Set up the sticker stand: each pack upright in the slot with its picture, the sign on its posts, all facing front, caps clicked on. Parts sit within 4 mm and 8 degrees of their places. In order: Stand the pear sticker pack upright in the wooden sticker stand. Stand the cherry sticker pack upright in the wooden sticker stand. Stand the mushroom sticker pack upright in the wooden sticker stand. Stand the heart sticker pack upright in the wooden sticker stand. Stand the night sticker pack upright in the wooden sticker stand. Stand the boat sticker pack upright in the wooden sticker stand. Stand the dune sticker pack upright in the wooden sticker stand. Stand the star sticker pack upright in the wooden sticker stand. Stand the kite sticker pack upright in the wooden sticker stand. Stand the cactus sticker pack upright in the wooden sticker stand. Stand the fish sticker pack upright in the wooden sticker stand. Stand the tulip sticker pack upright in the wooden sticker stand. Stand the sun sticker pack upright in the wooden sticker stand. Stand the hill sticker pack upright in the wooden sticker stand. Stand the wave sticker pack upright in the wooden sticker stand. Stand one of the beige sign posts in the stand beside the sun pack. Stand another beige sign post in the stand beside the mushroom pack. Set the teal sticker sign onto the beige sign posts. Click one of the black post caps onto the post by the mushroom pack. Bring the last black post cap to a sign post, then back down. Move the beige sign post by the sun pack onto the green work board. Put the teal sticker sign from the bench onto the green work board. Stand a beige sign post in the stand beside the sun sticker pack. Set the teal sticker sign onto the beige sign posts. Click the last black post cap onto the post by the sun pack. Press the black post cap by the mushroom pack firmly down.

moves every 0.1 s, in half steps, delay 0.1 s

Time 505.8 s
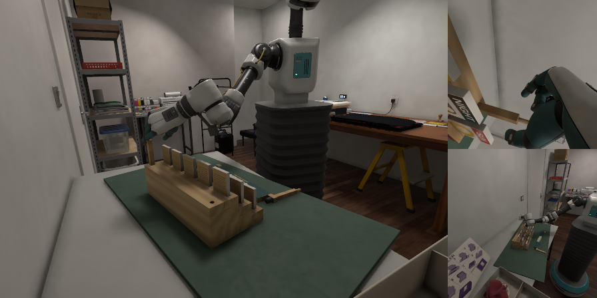C517 R444545430447562558430506429043t515507624i515587626m506543574r490540566l479539559e500533496

R559482505527448468500
R566482507530440464500
R570482508530438464500
R570488508530436464500
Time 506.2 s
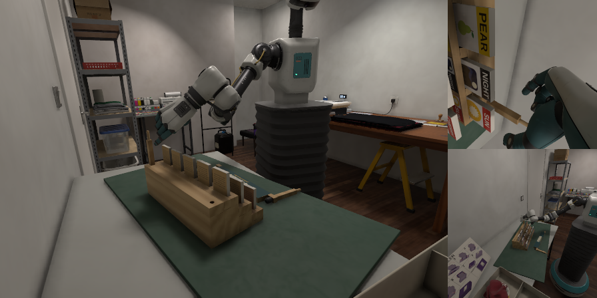C517 R455542431441564549462532413045t515505624i515588626m506543574r490540566l479539559e495532500

R568496507530436464500
R566506509530436464500
R564516508527434466500
R560528509527434466500
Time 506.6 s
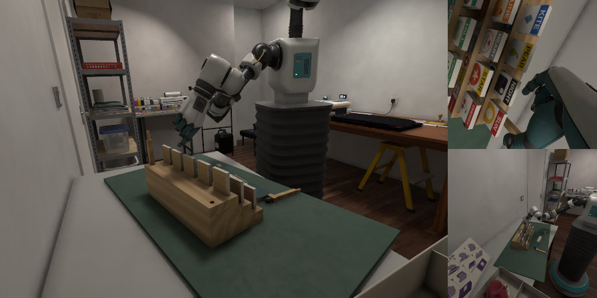C517 R467543432437569536510553416045t515505624i515588626m506543574r490540566l479539559e489529504

R557538511525434465500
R557544513524434465500
R559550513520432464500
R558552515516432461500
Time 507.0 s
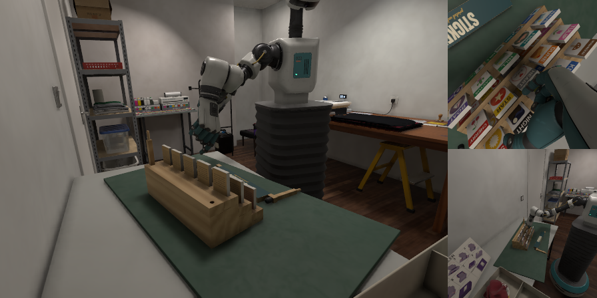C517 R478551433440577521555558440045t515505624i515588626m506543574r490540566l479539559e483526509

R558550517512432460500
R557546521510432459500
R556544525509432459500
R553540528505434458500
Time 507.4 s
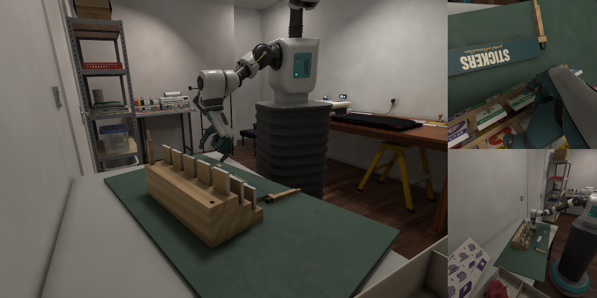C517 R491562437459591502590541485045t515505624i515588626m506543574r490540566l479539559e479523513

R550540531501434457500
R549540535499434456500
R548542537495436453500
R546542537495442455500
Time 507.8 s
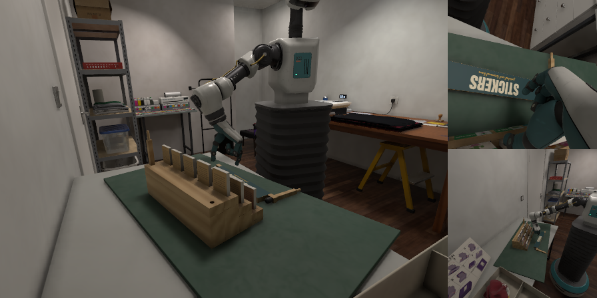C517 R500570442484598491596518522045t515505624i515588626m506543574r490540566l479539559e477522516

R539542533492452461500
R532540527491464469500
R520540518493478480500
R512532509497488489500
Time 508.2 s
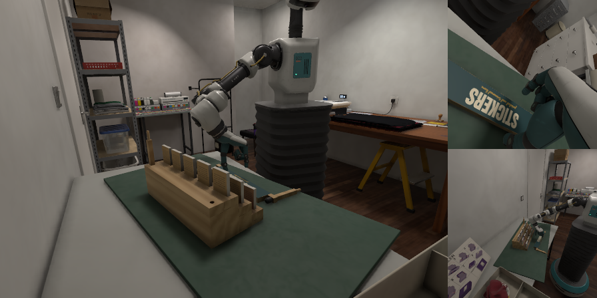C517 R508578447512598485587497549045t515505624i515588626m506543574r490540566l479539559e479526518

R505522503
R504510501
hold
hold
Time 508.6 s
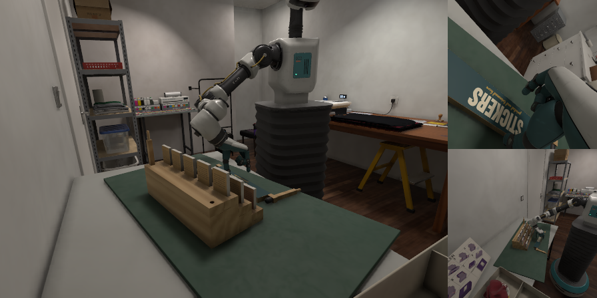C517 R509582448516598485585494552045t515505624i515588626m506543574r490540566l479539559e481528518

hold
R502506500
R502514500
R502524500
R500526498
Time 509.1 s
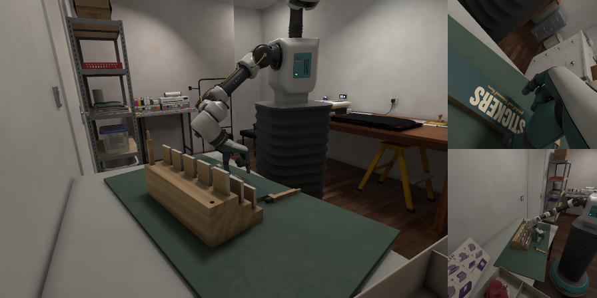C517 R509585448516598485585494552045t515505624i515588626m506543574r490540566l479539559e482530518

R500528498
R502522499
R502516500
R502508500
